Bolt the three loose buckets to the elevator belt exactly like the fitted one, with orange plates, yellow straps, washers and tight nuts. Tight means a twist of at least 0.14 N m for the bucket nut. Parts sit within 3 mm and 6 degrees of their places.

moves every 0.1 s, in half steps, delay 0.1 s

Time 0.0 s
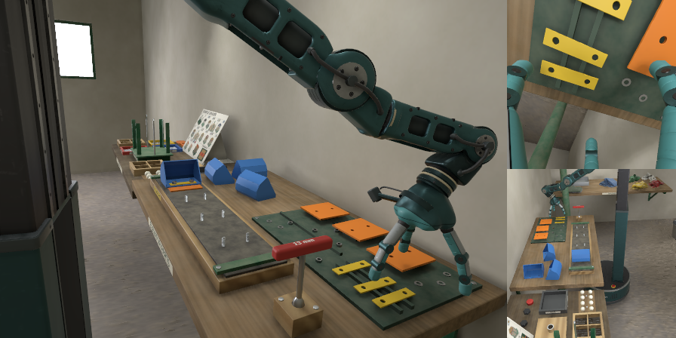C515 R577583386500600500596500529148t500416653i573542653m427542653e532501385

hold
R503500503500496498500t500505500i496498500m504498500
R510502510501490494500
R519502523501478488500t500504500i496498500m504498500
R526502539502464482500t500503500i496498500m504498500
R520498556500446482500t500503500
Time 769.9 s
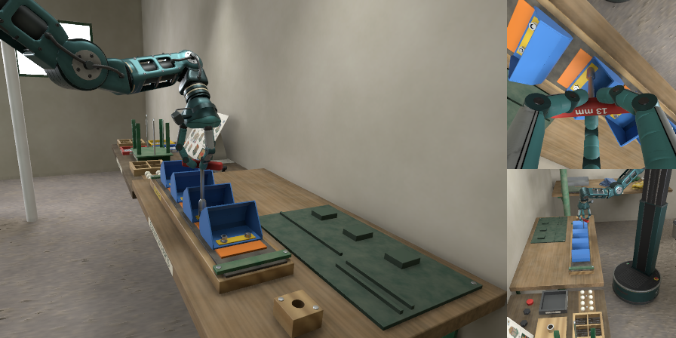C515 R467553449500600500443500582019t500486650i514508650m479512653e415498413

R500502502500512500500t499503498i487501495m522488488
Rt499503498i487501495m522488488
Rt499503499i487501495m523488488
R500502500498502500500t499503499i487501495m523488488
Rt499503499i487501495m523488488
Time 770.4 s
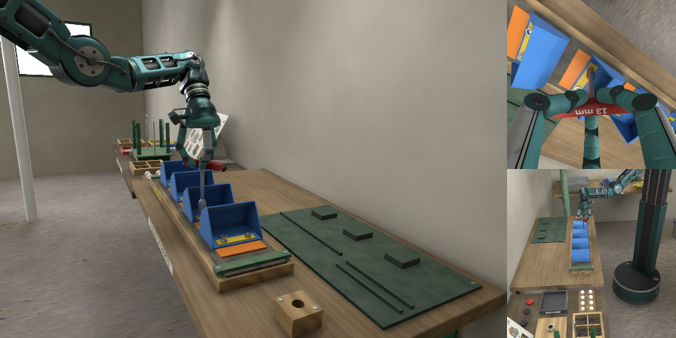C515 R467553449500600500448500585019t500486650i514508650m479512653e416497413

Rt499503499i487501496m523488488
Rt499503499i487501496m523488488
R498502500500506502500t499503498i487501495m523488487
R498502502500516502500t499503498i487501495m523488487
R500502502500524500500t499503498i487501495m523488487
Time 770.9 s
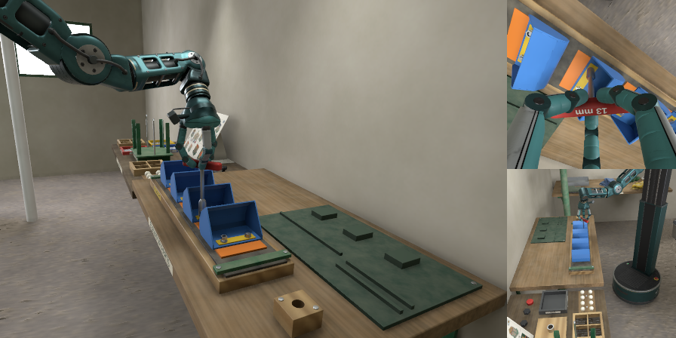C515 R467553449500600500451500587019t500486650i514508651m479512653e416496414

R500502502500524500500t499503499i487501495m523488487
R498502500500518500500t499502499i487501495m523488487
Rt499502499i487502495m524488487
Rt499502499i487502495m524488487
Rt499502499i487502495m524488487
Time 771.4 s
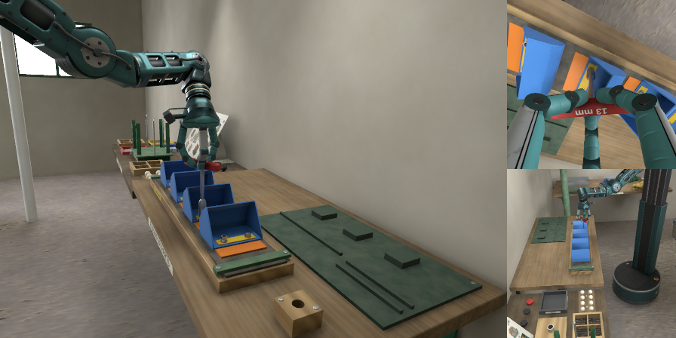C515 R467553449500600500464500593019t500486650i514508650m479512653e418493415

Rt499502499i487502495m524488487
R500500502500506500500t499502499i487502495m524488487
R500500502500512500500t499502499i487502495m524488487
R500502502500520500500t499502499i487502495m524488487
R498502502500530500500t499502499i487502495m524488487
R498500502500530502500t499502500i487502496m524488488
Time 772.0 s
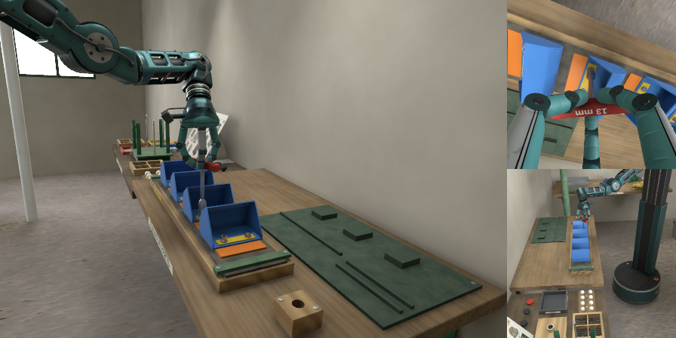C515 R466553449500600500477500597019t500486650i514508650m479512653e420489417

R500500502500522502500t499502500i487502496m524488488
R500500500498514500500t499502499i487502495m524488487
Rt499502499i487502495m524488487
Rt499501499i487502495m524488487
Rt499501499i487502495m524488487
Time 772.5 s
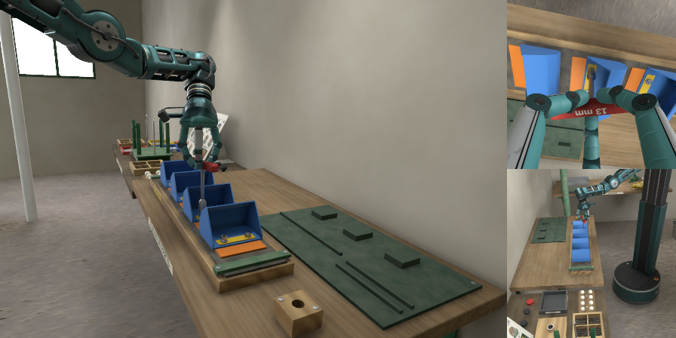C515 R466553449500600499487501599019t500487650i514508650m479512653e422485418

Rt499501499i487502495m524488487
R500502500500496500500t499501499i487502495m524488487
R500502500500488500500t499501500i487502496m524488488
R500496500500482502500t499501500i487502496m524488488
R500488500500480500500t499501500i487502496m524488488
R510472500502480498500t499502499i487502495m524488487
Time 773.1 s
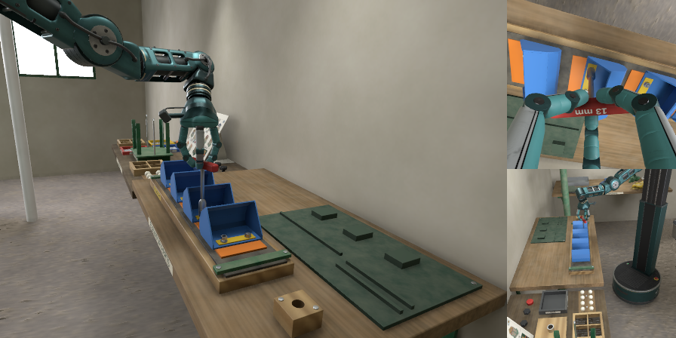C515 R467553449500600499479501598019t500487650i514508651m479512653e420488417

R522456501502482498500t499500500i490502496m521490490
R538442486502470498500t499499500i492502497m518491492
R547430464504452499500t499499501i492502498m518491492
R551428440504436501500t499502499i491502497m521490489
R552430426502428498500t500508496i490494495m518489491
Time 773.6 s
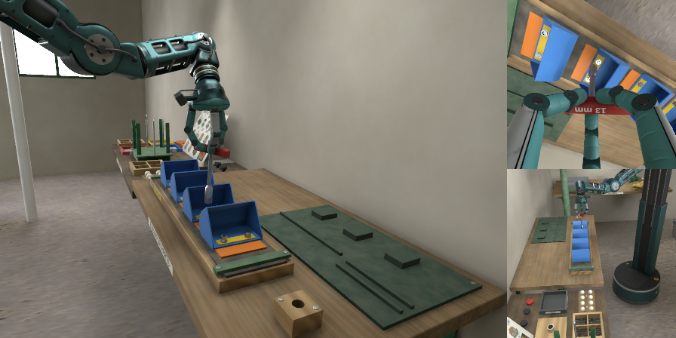C515 R474540446501600502452498588020t500484651i513508650m479512653e421493413

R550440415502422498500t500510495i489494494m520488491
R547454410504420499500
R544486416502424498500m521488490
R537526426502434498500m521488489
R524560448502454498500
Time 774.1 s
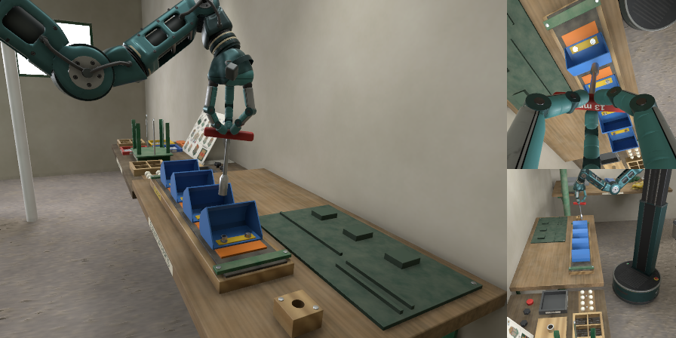C515 R487528424499600505407497536017t500488649i511506650m479512654e424503396

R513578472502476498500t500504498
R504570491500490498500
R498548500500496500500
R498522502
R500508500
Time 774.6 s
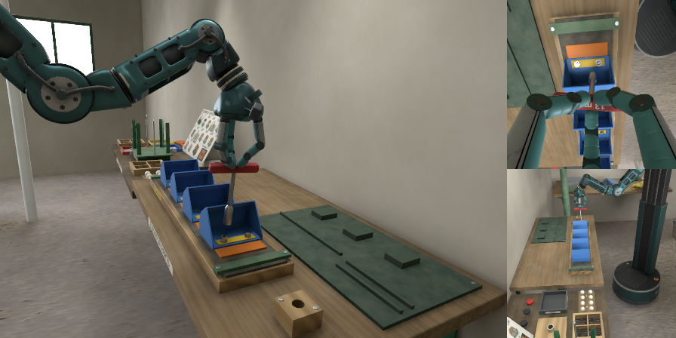C515 R491545417497600506401497513014t500489649i510506649m479512654e420511387

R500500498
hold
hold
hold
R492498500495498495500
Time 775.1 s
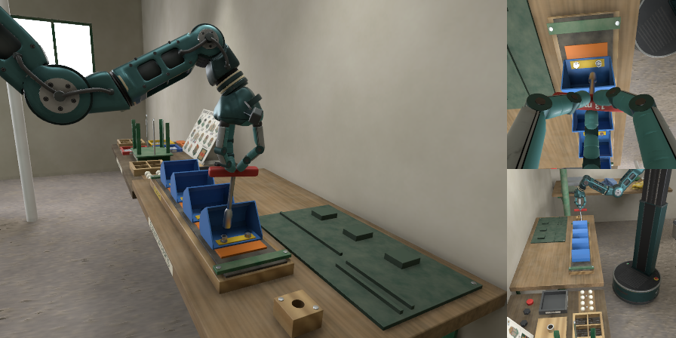C515 R491545417497600506401497513014t500489649i510506649m479512654e420511386

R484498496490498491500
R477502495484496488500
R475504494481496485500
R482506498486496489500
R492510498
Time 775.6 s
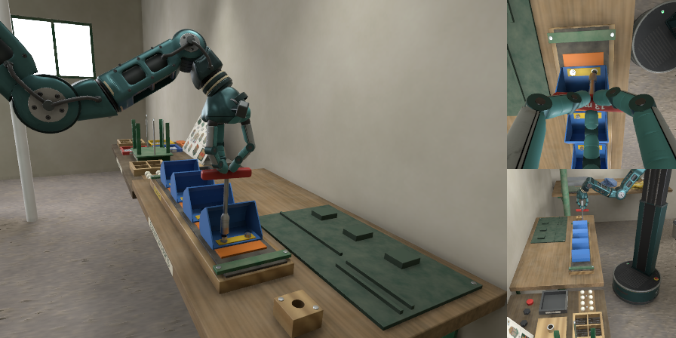C515 R486546415507600494401508510014t500489649i510506649m479512654e414515387

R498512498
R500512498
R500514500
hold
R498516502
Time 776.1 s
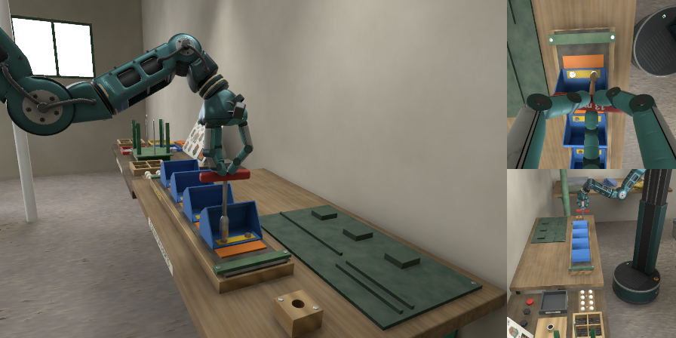C515 R486547415509599493401510509014t500489649i510506649m479512653e412516387

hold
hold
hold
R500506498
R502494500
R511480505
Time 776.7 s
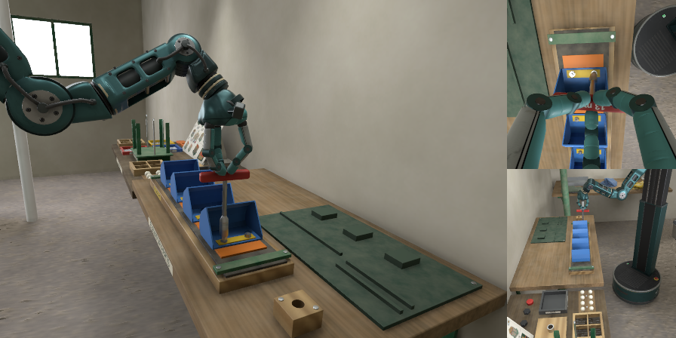C515 R486547415508599493401509509014t500489649i510506649m479512653e413516387

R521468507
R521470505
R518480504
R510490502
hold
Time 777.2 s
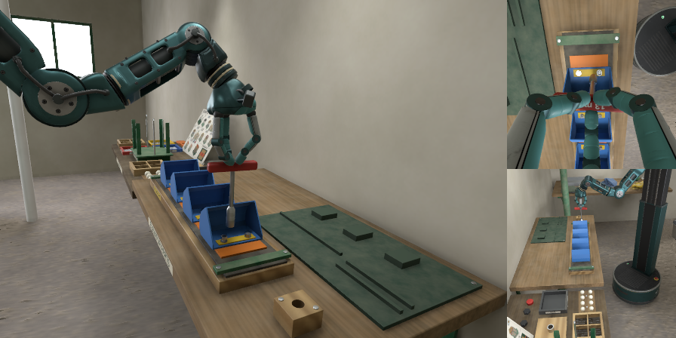C515 R490542417508599493401509509014t500489649i510506649m479512653e417512390

hold
hold
R492502498498498500500
R484508496496494499500
R477516495495492497500
R477522495493490496500
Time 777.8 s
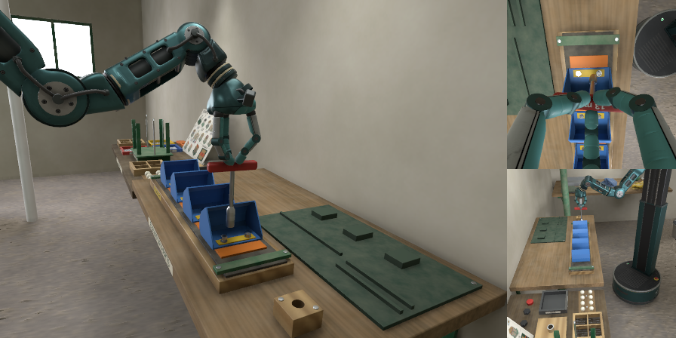C515 R489542416508599491401509507014t500489649i510506649m479512653e416513389

R484518498
R494512501
R500512500
R500512498
R500508498
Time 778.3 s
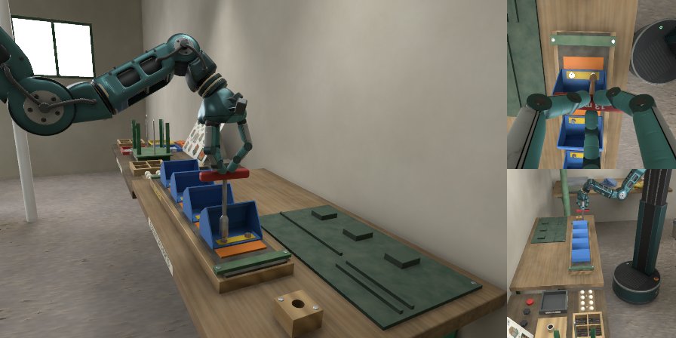C515 R486547416511599489401511502014t500489649i510506649m479512653e412516388

R498510500
hold
hold
hold
R500502500
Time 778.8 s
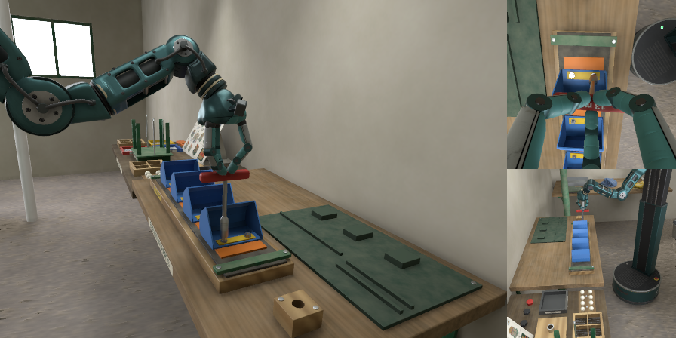C515 R486547416511599489401511502014t500489649i510506649m479512653e412516388

R500492500
R509480506
R518472512
R520478513
R516486512
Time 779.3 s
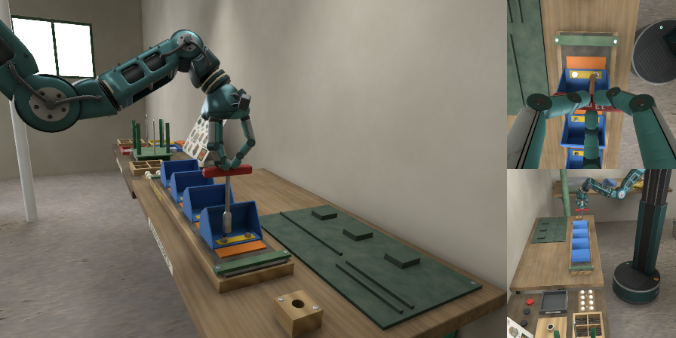C515 R489543417510599489401511502014t500489649i510506649m479512653e415513390

R507492506
R502496502
hold
hold
R493502494
R486508489
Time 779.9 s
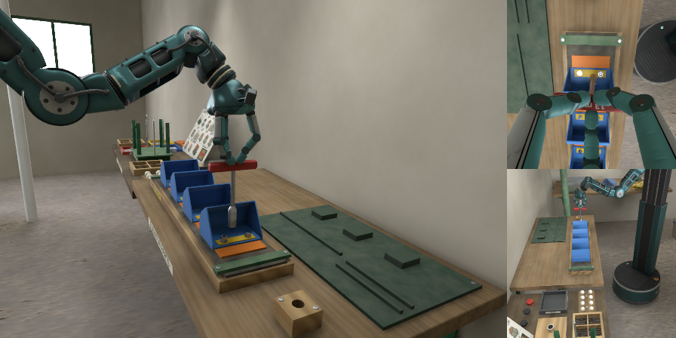C515 R490542419510599489401511502014t500489649i510506649m479512653e416512391

R481514485
R479516485
R486516491
R495512497
R500510500
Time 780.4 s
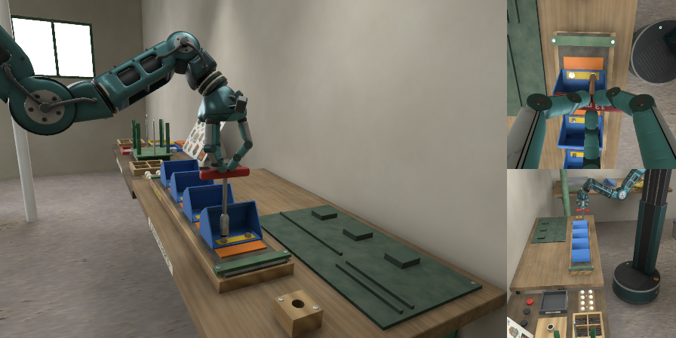C515 R486546415511599489401511502014t500489649i510506649m479512653e412516388

R500510500
R500508500
R500504500
hold
R498500500
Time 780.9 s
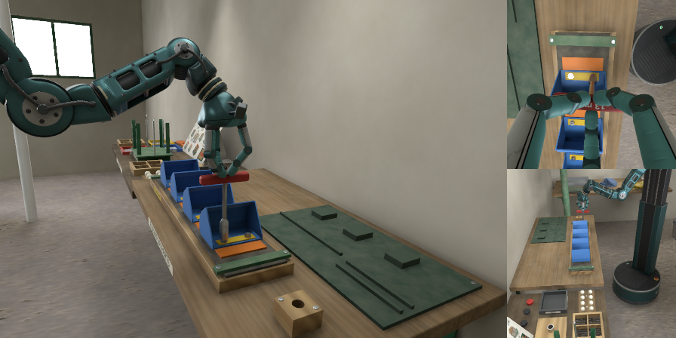C515 R486548415510599489401511502014t500489649i510506649m479512653e411516387

hold
hold
R500504500t500506497i489494493m524486487
R500508500t500510494i485491489m529483483
R500506500t500503497i492495494m521488488
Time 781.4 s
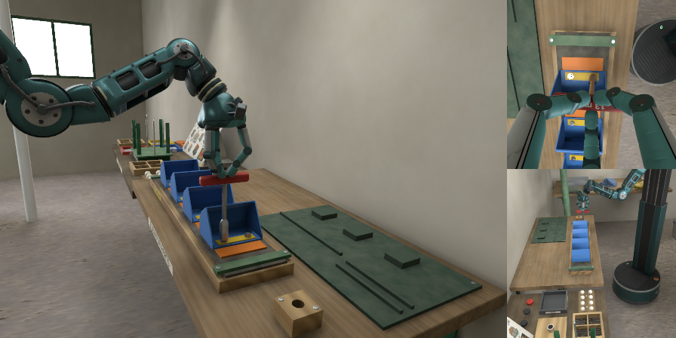C515 R486549415510599489401511502014t500489649i510506649m479512653e411516387

Rt500488502i507504501m505497496
Rt500478504i518510504m494504499
Rt500477504i520511504m491505499
Rt500483503i517510503m490506501
Rt500495501i507504501m495503501
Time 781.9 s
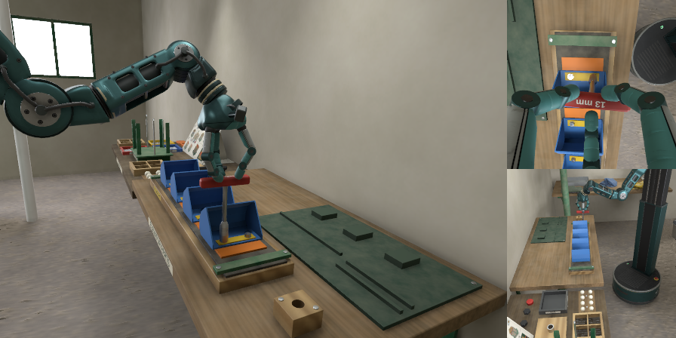C515 R486550415511599489401511502040t500470652i523513652m476514652e411516387

Rt500501500i501501500m499501500
R500500500500504500500t500499500i502501500m497502500
R504502501503522505500t500492500i507504500m492504500
R510506500511544515500t500490500i508505500m491505500
R524514493523566534500
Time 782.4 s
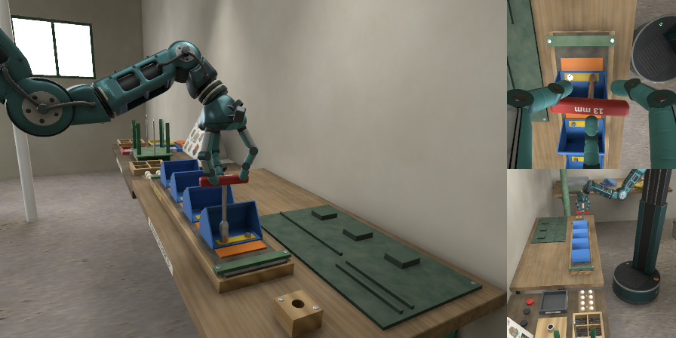C515 R486550415508599489401509509058t500463653i532519653m468519652e412516388

R530520486536580549500
R519516482542588549500
R501512478542596542500
R486510480542600532500
R478510487542602524500
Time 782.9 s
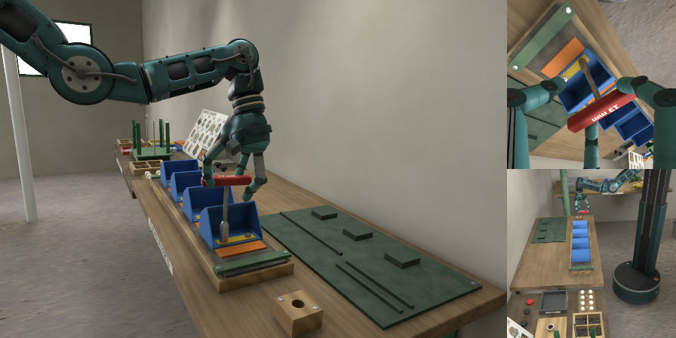C515 R489554413475593528438462569072t500455653i538522653m461522652e431502384

R473510494542604514500
R474510498542604505500
R475510502535608498500
R477506509524610493500
R478502514513608495500
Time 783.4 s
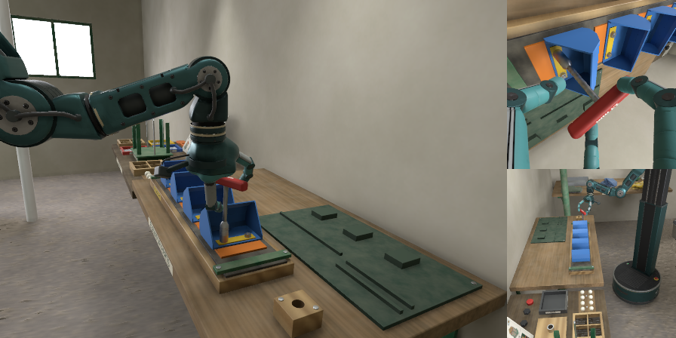C515 R484556413527569567525428565072t500455653i538522653m461522652e408522370

R482500516507604497500
R487500520502604498500
R491502521500604500500
R497500522500606502500
R501498523501608506500
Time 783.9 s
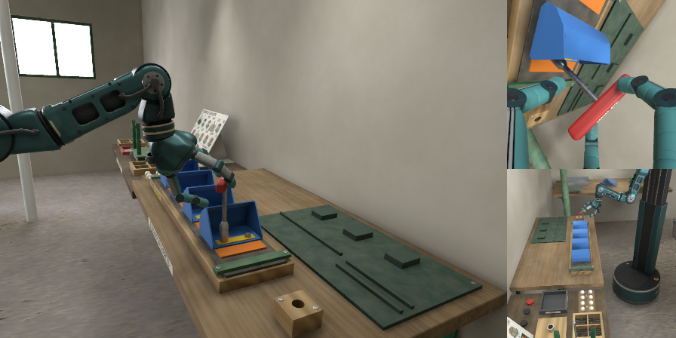C515 R481556416572566523562425521072t500455653i538522653m461522652e397526375

R505496524505610513500
R507494524509610523500
R512492521518608529500
R517490516530606531500
R521488509538604529500
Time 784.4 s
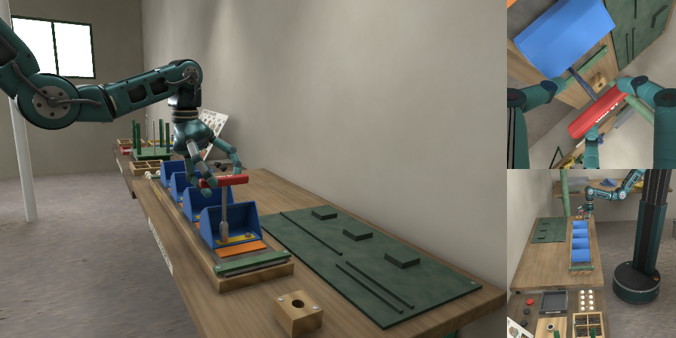C515 R482555421549577459559436450072t500455653i538522653m461522652e414512394

R522488503544602522500
R510492500
R490502498493478496500
R479510495467422484500
R477512493460404477500
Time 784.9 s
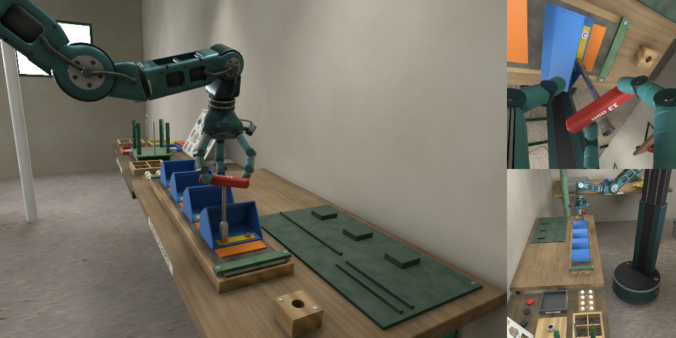C515 R484554422514591460528458414072t500455653i538522653m461522652e426503395

R480510487467400472500
R484506480476400472500
R490498473483398474500
R496488472492396480500
R499480475498394489500
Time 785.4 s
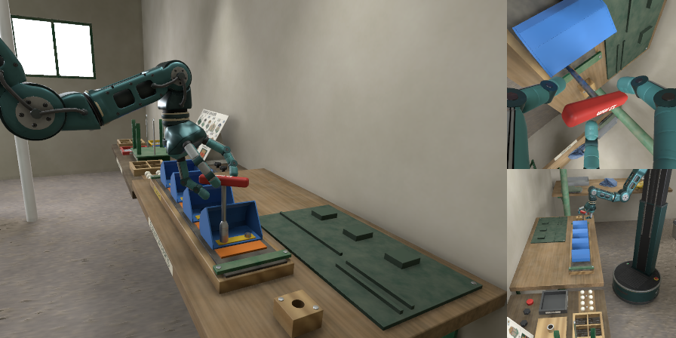C515 R481555418571568485567427485072t500455653i538522653m461522652e401523382

R505476479499392496500
R511480480498392498500
R514488483500392500500
R518492486498392502500
R520496486493392503500
